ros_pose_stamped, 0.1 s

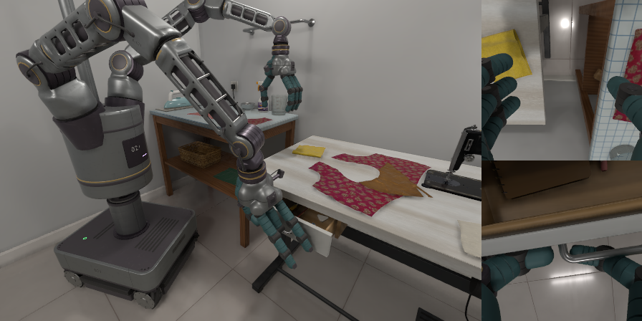R 846 -233 -5, 10 21 -97, 80 -60 -4, 21, tips 0 -26 208, 37 164 206, 0 23 210, -37 164 206. L 820 334 335, 0 0 -100, -89 45 0, 139, tips 0 86 232, 37 -82 235, 0 -82 235, -37 -82 235. Camera 943 -834 514, -25 88 -39, 96 27 -2
right_pose: {position: {x: 0.8460, y: -0.2328, z: -0.0052}, orientation: {x: -0.889, y: -0.442, z: -0.093, w: 0.070}}
right_gripper: {position: 0.0205}
right_thumb: {thumb_x: 0.0000, thumb_y: -0.0258, thumb_z: 0.2082}
right_index: {index_x: 0.0368, index_y: 0.1639, index_z: 0.2061}
right_middle: {middle_x: 0.0000, middle_y: 0.0230, middle_z: 0.2104}
right_ring: {ring_x: -0.0368, ring_y: 0.1643, ring_z: 0.2063}
left_pose: {position: {x: 0.8201, y: 0.3339, z: 0.3352}, orientation: {x: -0.523, y: 0.852, z: -0.001, w: 0.002}}
left_gripper: {position: 0.1394}
left_thumb: {thumb_x: 0.0000, thumb_y: 0.0855, thumb_z: 0.2322}
left_index: {index_x: 0.0368, index_y: -0.0822, index_z: 0.2348}
left_middle: {middle_x: 0.0000, middle_y: -0.0822, middle_z: 0.2348}
left_ring: {ring_x: -0.0368, ring_y: -0.0822, ring_z: 0.2348}

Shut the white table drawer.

right_pose: {position: {x: 0.8683, y: -0.1893, z: -0.0041}, orientation: {x: -0.886, y: -0.448, z: -0.096, w: 0.066}}
right_gripper: {position: 0.0203}
right_thumb: {thumb_x: 0.0000, thumb_y: -0.0257, thumb_z: 0.2083}
right_index: {index_x: 0.0369, index_y: 0.1648, index_z: 0.2061}
right_middle: {middle_x: 0.0000, middle_y: 0.0220, middle_z: 0.2103}
right_ring: {ring_x: -0.0369, ring_y: 0.1645, ring_z: 0.2059}
left_pose: {position: {x: 0.8201, y: 0.3340, z: 0.3351}, orientation: {x: -0.523, y: 0.852, z: -0.001, w: 0.001}}
left_gripper: {position: 0.1396}
left_thumb: {thumb_x: 0.0000, thumb_y: 0.0859, thumb_z: 0.2325}
left_index: {index_x: 0.0369, index_y: -0.0826, index_z: 0.2347}
left_middle: {middle_x: 0.0000, middle_y: -0.0826, middle_z: 0.2347}
left_ring: {ring_x: -0.0369, ring_y: -0.0826, ring_z: 0.2347}
